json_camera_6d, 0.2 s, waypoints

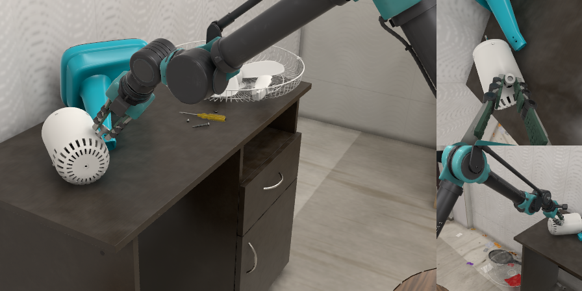R -248 -40 1339, -50 46 73, 75 65 11, 22. Camera 712, 3 -89 -46
{"arm": {"position": [-0.248, -0.040, 1.339], "rotation": [0.427, -0.601, 0.676, 0.751, 0.652, 0.105], "gripper": 0.022}}

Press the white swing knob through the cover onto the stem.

{"arm": {"position": [-0.248, -0.041, 1.338], "rotation": [0.427, -0.598, 0.678, 0.748, 0.655, 0.106], "gripper": 0.001}}
